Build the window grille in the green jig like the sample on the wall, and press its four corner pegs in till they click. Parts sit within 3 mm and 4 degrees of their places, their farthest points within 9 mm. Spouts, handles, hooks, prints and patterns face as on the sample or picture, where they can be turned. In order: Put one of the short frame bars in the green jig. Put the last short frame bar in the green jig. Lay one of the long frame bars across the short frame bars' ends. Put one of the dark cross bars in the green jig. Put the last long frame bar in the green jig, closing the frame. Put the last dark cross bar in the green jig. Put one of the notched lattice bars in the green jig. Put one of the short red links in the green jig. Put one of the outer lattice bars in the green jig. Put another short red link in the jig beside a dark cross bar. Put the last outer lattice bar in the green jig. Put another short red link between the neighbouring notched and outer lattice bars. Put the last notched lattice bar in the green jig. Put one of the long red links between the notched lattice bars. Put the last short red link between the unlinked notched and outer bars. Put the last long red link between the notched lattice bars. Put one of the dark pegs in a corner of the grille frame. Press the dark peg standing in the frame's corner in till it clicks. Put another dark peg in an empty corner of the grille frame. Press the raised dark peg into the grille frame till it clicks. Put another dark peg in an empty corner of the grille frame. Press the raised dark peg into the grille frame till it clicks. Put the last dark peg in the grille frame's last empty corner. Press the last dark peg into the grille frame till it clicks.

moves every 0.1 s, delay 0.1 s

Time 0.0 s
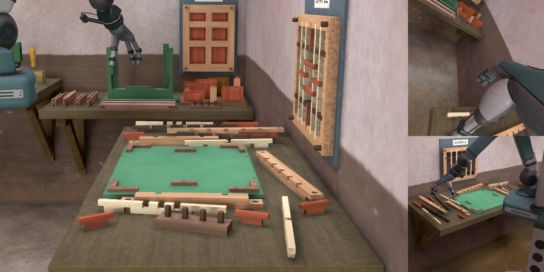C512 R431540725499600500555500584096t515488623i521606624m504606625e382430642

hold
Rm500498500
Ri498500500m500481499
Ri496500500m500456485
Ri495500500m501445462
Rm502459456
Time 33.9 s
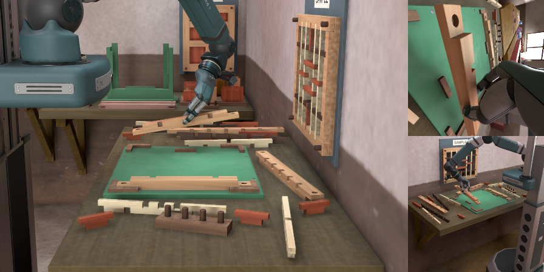C512 R486570643442581503508509401014t515527624i516566625m507545563e470466613

hold
hold
hold
R500510499
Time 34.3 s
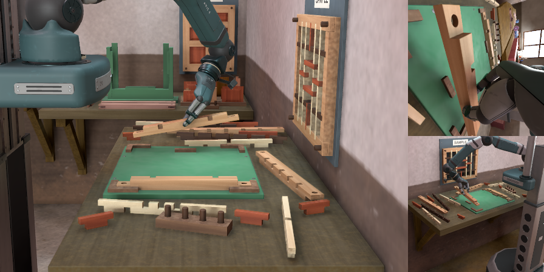C512 R486571644443582502507508401014t515527624i516566625m507545563e470468614

R500520498
R500520498
R501513500
R500509501
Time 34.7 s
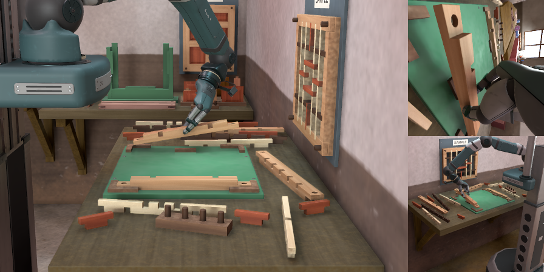C512 R486577644443582502507508401014t515527624i516566625m507545563e471472615

R499507502500500499500
R499511502
R499515501500501499500
R500511500500501499500
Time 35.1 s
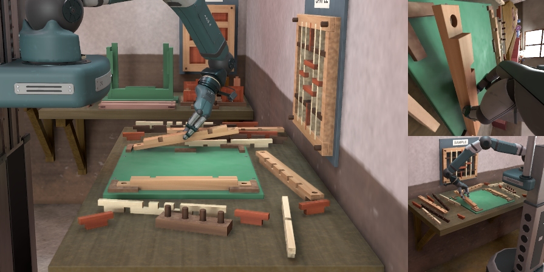C512 R486581644443582502507508401014t515527624i516566625m507545563e471476616

hold
hold
hold
hold
R500502500
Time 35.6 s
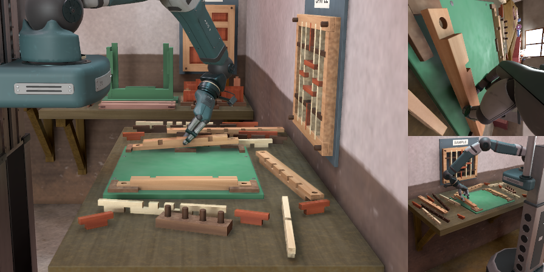C512 R486584644444583503506508400014t515527624i516566625m507545563e472478616

R500504500
R500504499
R501502498
R501501497
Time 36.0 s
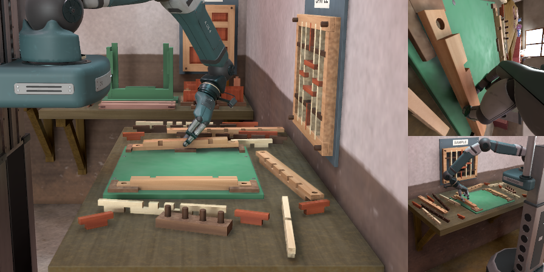C512 R486585644444583503506508400014t515527624i516566625m507545563e472479617

R501501497499500501500
R500502498
R499503499500500500500
R499504500
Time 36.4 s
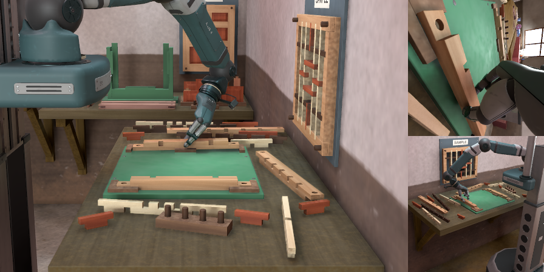C512 R487586644443582503506507400015t515525624i516565625m507545563e472479616

R499504501
R499504501
hold
hold
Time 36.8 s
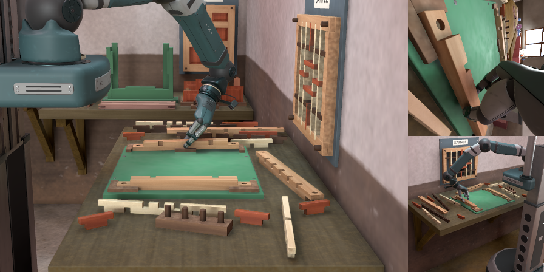C512 R487586644444583503506507400014t514526624i515565625m507545563e472480617

R500504499
R500505499
R500507499
R500509500
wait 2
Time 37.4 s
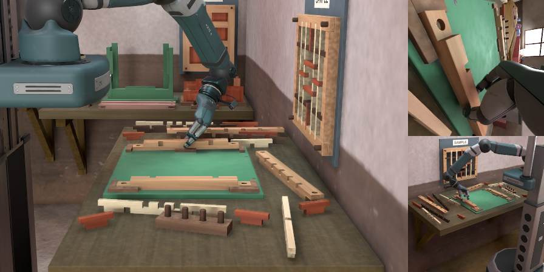C512 R487586644443582502506507400014t514526624i515565624m507545563e473481617

R505506500500501500500t502511498i502490498
R510502499501502499500t501504499i501496499
R509500499501502499500t500499500i500501500
R505497499t502502500i501500500m500499511
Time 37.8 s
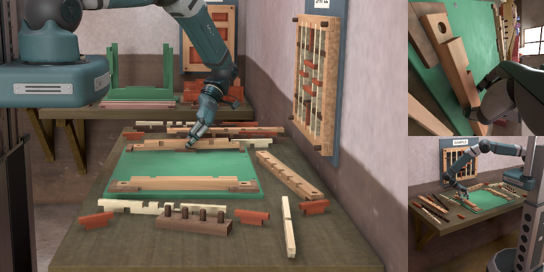C512 R489586644444583503504507400016t514525624i515566625m507545563e473482616

Rt502509499i501494499m500499510
R500499500t502516497i502488497m500500504
Rt501516496i502485496m500500497
Rm500500497
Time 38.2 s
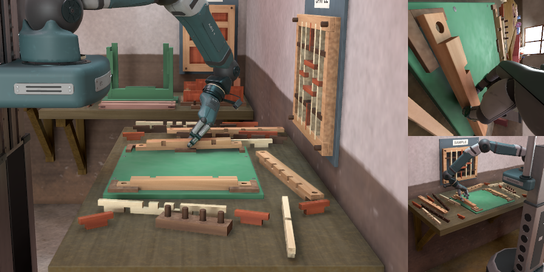C512 R489586644444583504504507400014t515526624i516566625m507544570e474481616

Rm500500497
Rm500500497
R500503499
R500506499m500500497
R499507500
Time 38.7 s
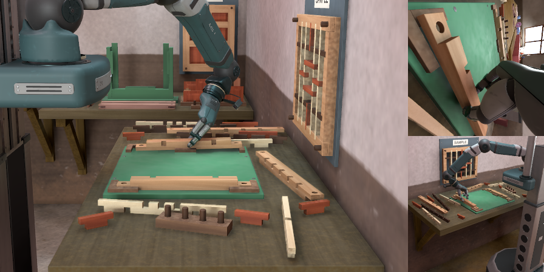C512 R489586644444583504504507400014t514526624i516565625m507544566e474481616

R499508500
Rt502516496m500501499
hold
hold
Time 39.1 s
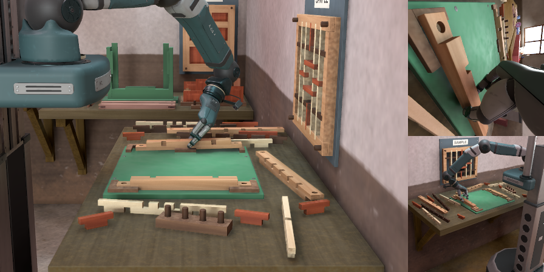C512 R489586644444583503504507400014t514526624i515565624m507544564e474482616

hold
R499508500t502512498i502490498
R500507500t501504499i501496499
R500506499t500499500i500501500
R500505498t500496500i500502500
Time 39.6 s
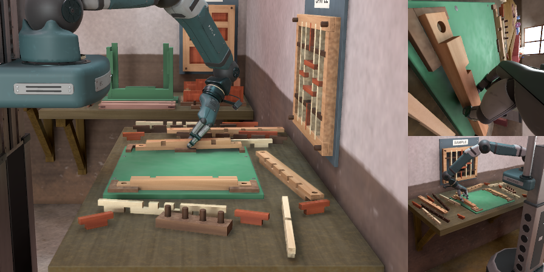C512 R489586644444583503504506400014t514526624i515567625m507545563e474482616

R500504498t500495500i500505500
R501502498t500494500i500507501m500499505
R501498498t501496500i500509501m500500506
R501490498i501510502m500500506
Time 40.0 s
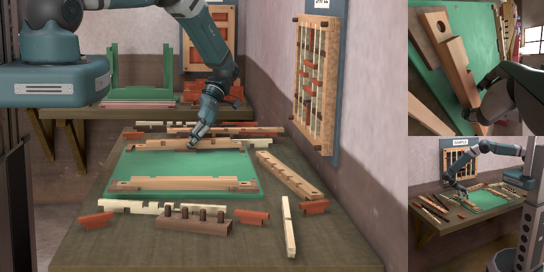C512 R489587644444583503504507400020t514521624i515568624m507544564e473482616

R501482499m499500506
R500478500i500500501m499499505
R500479500
R500487499i499497500
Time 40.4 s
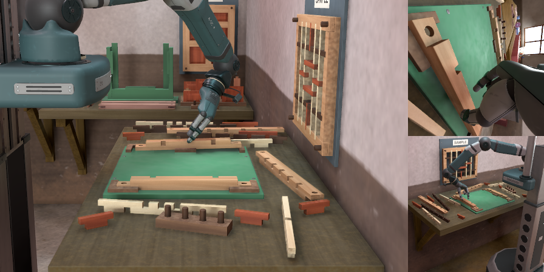C512 R489580644444583504504507400026t515519624i516577626m506544573e473476615

hold
R500500500
hold
R499501500
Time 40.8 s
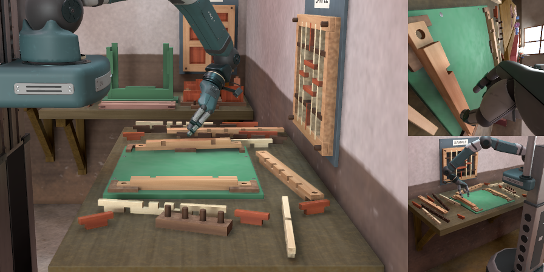C512 R489577644444583504504507400025t515519624i515575626m506543574e473474615

R499508500
R498516501500499500500
R498519501
R499516500t500505500i500492499
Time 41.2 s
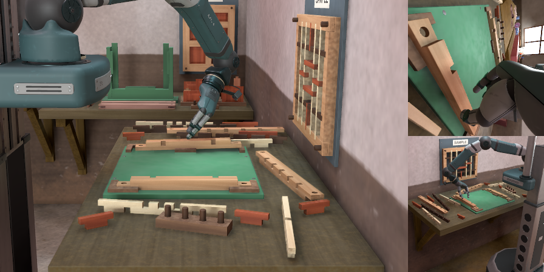C512 R489580644444583503504507400025t515519624i515575626m506543574e473476615

R500511499t500511500i500488499
R501506500i500494500
R500503500t500505500i500495500
R500502499t501500499i501496499
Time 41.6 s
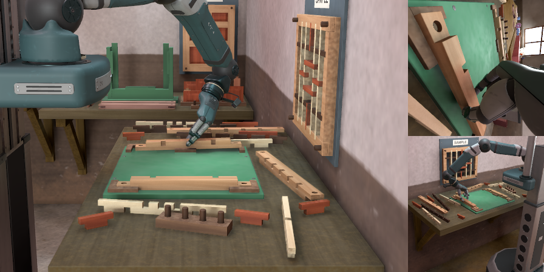C512 R489585644444583503504507400015t515525624i515568625m506543574e473480616

Rt501506498i502489497m500500498
R500501500t502512497i503485496m500500497
Rt502515497i502486496m500500497
Rm500500497
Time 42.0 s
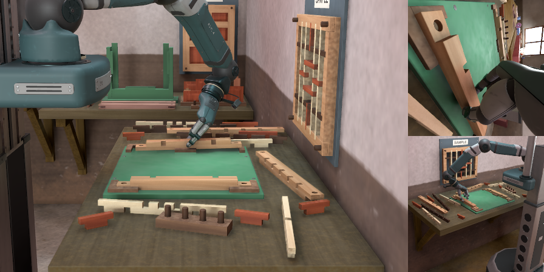C512 R489586644444583503504507400014t515525624i516565625m506543572e473481616

R498500499i501486496m500500497
R495500498500499500500m500500497
R493500498m500500497
R493500499500499500500
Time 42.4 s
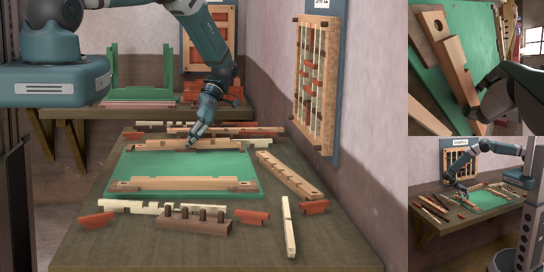C512 R488586644444583503505507400014t515526624i515565625m506543568e473480616

R494501499500499500500t501515496m500500497
R496501499
R497503499
R498504500t499515496m500501498
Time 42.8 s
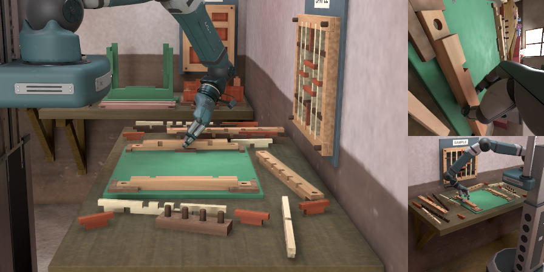C512 R486586644444583503506507400014t517525624i515565625m506543565e472479617

R499504500
R500506499
R501506499
hold
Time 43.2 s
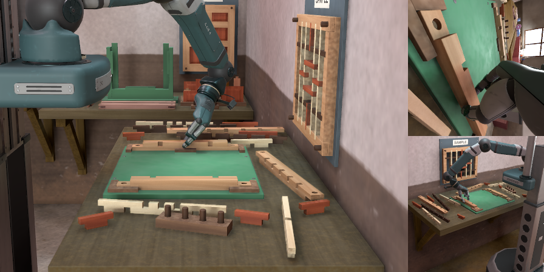C512 R486586644444583502506507400014t517526624i515565625m506544563e472480617

hold
R500505499t499511497i502489497m500501500
R500504500t500504499i501496499m500501500
R500503500t500499500i500501500m500499500
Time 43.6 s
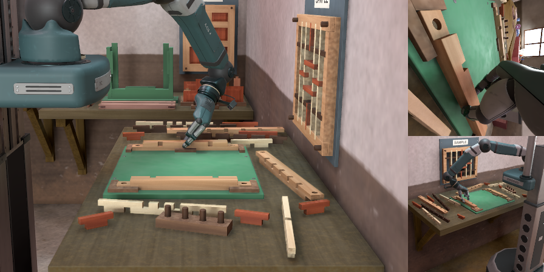C512 R486586644444583502506506400015t517525624i515565625m506545563e472480617

R500502500t500497500i500504500m500499500
R500500499t500496500i500506500
R500497499t499495500i500509501m500499505
R500492499t498497500i500509501m500500506
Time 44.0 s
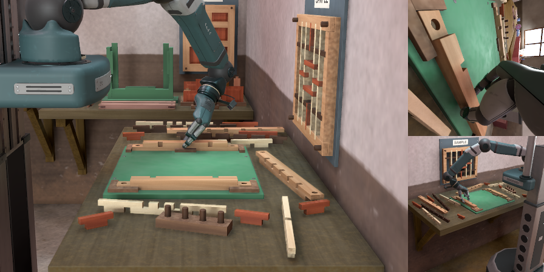C512 R486586644444583502506507400020t517521624i515569625m506544563e472480617

R501488501501499500500i500505500m500500506
R502482504504497502500i500501500m500500506
R504479507508493503500i500499500m500500505
R507479513515486505500m500500504
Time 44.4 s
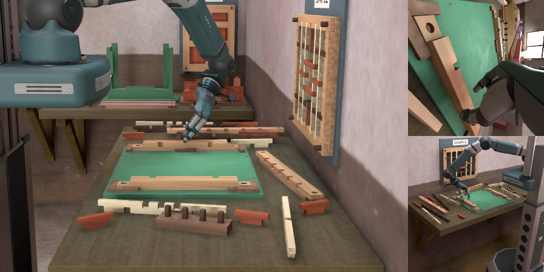C512 R486580645442582504509511401025t515519624i515575625m506543571e472475616

R510482519522479507500
R512487524526472508500
R513490526527468507500
R514492528526466505500
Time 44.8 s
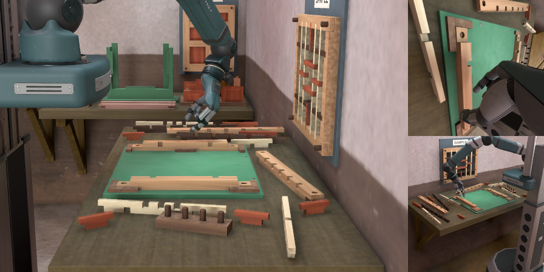C512 R490573653432573507537542417025t515519624i515575625m506543574e471468614

R514493528525464503500
R513495528524462501500
R512495529523461499500
R512497529521461497500
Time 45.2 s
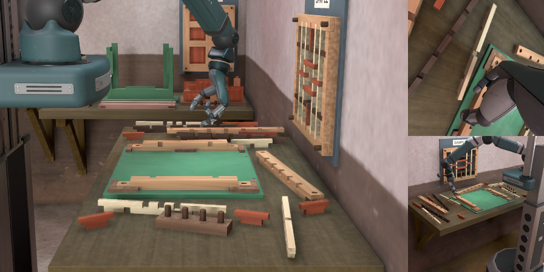C512 R495571665428569495566567466025t515519624i515575625m506543574e470466613

R511498528519461496500
R511500528518460494500
R510501528516459492500
R509502528515459490500
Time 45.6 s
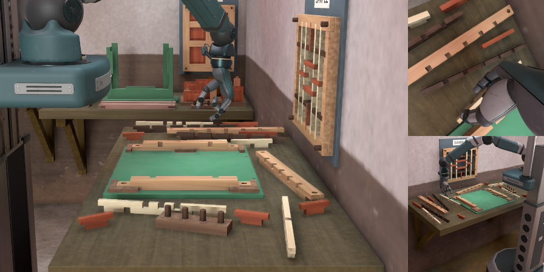C512 R500570676441577476573563525025t515519624i515575625m506543574e468466615

R508504527514460488500
R507504526513460486500
R507504526511460484500
R507505526510460482500
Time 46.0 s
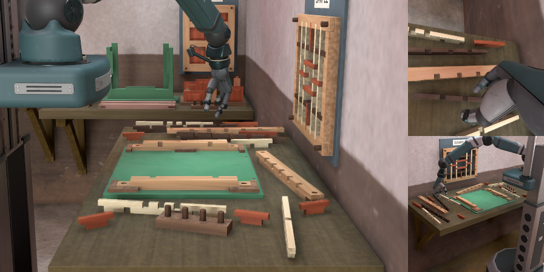C512 R505572687474591466552543574025t515519624i515575625m506543574e466467616

R507506525509461481500
R506507524508463479500
R505509522507466479500
R505513518505472481500
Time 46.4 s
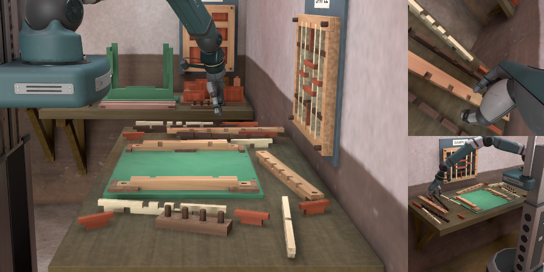C512 R509575698518595475513522597025t515519624i515575625m506543574e464468619

R504516513503480485500
R502515507502488491500
R500511503501495496500
R500506501
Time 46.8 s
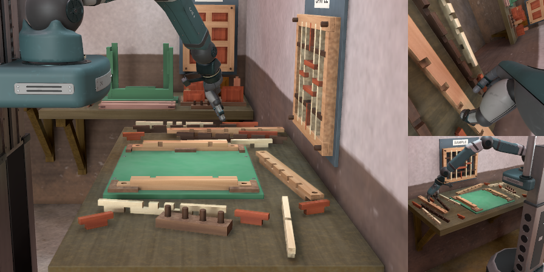C512 R512581703540591487491518598025t515519624i515575625m506543574e463473620

hold
hold
hold
R499509500
R498518500
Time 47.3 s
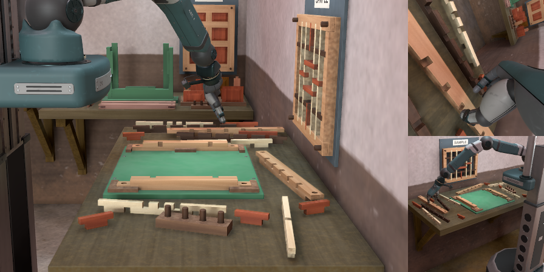C512 R512581704540591487491518598025t515519624i515575625m506543574e463474621

R499521499
R500516499t500505500i500494500
R500510500501499499500t500512500i500488500
R500505500i501488500
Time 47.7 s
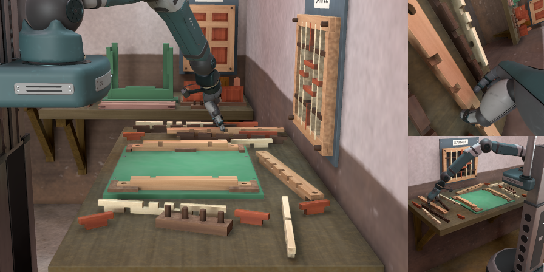C512 R511589704540591487491518598024t515520624i515574625m506543574e463479622

R499502500500500500500t500504500i500498500
R500501500t500506498i501493498m500500499
R500502500t501515495i502485494m500500497
Rt502521493i503479492
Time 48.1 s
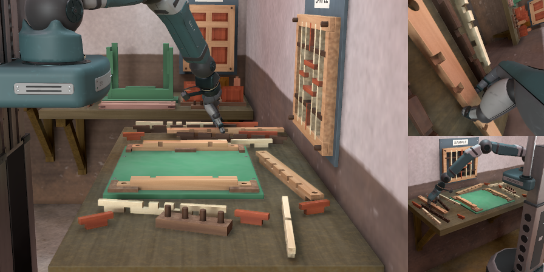C512 R511590704540591488491517598015t515525625i515567626m506543574e463480622

Rm500500497
Rt503523493i504479493m500500497
R499496499m500500497
R500491499m500500497
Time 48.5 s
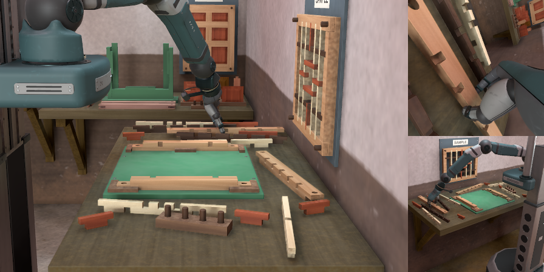C512 R511590704540591488491517598013t515526624i516566625m506543569e464481622

R500485500
R500480500m500500497
R500474500
R500473500m500500497
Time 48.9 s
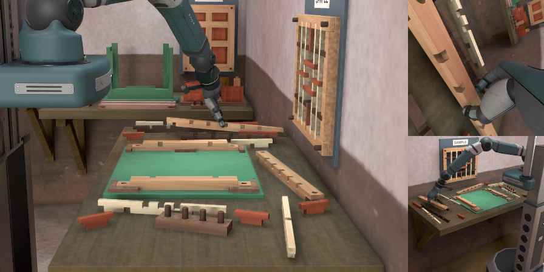C512 R511584704540591488491518598013t516527624i517566625m506543566e463476621

R500482500
R500493500
R501499500m500501499
hold
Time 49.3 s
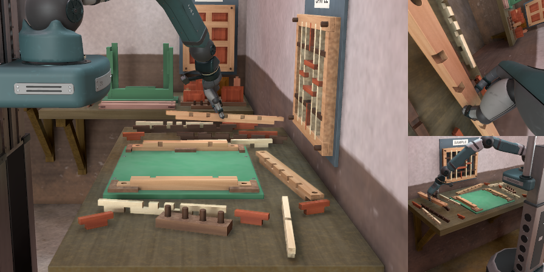C512 R511578704540591488491518598013t516527624i517566625m506544564e462471620

hold
hold
R500494500
R500488499
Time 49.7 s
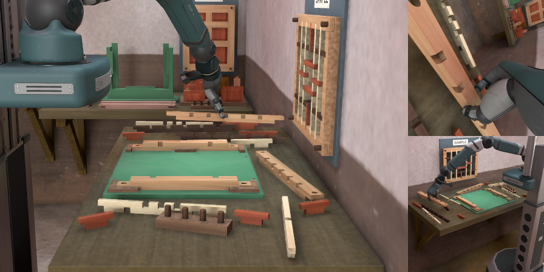C512 R511578704540591488491518598014t516527624i517566625m506544563e462471620

R500479499
R499472496500501500500
R498468487501504502500
R496468475502508503500
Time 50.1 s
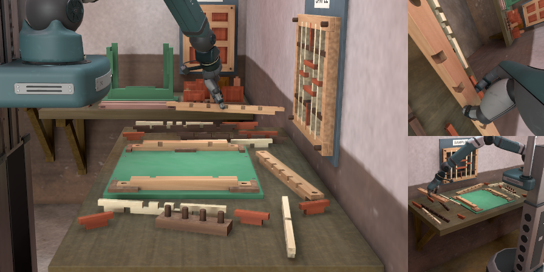C512 R511569703540591488492517598014t516527624i517566625m506544563e462465618

R494470460503512505500
R493473448504516507500
R493476440504519508500
R494478436505521509500
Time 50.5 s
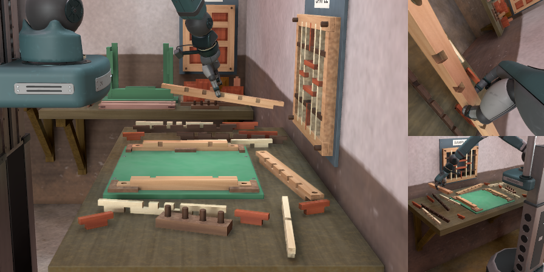C512 R508557685530594486509512599013t516527624i517566625m506544563e459447609

R496480434505523509500t504522493m500501499
R499480433505524509500
R502481432506525509500
R506483432506527509500
